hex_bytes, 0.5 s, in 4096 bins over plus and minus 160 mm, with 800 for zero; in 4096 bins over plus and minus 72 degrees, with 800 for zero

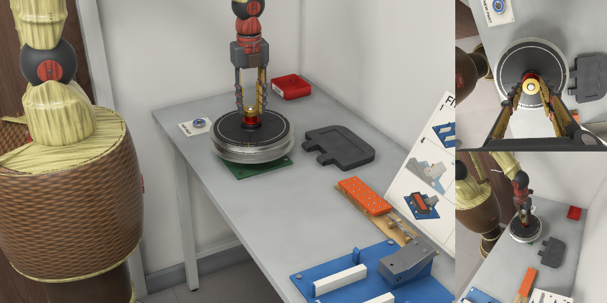R 26 706 1367, -1 100 -1, 96 1 27, 40. Base. Camera 874, -3 53 85, 100 5 0

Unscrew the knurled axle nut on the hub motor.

7FB8017FA8057F5188C45800800800
